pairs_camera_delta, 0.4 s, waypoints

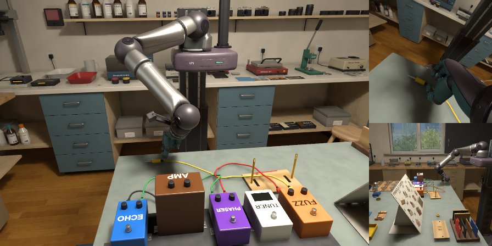R -80 116 878, -29 89 35, -11 -40 91, 12, tips 17 28 106, 17 67 108, 7 44 74, -10 40 66, -21 39 60. Base. Camera 499, -1 -91 -41

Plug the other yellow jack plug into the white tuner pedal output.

position x=-19 y=+32 z=+15 rotation rx=+0.5 ry=+5.1 rz=+2.5 grip=+1 thumb thumb_x=-1 thumb_y=-1 thumb_z=-1 index index_x=+0 index_y=+1 index_z=+0 middle middle_x=+0 middle_y=+0 middle_z=+0 ring ring_x=+0 ring_y=+0 ring_z=+0 little little_x=+0 little_y=+0 little_z=+0 | base forward=+0 left=+0 turn_left=+0.0
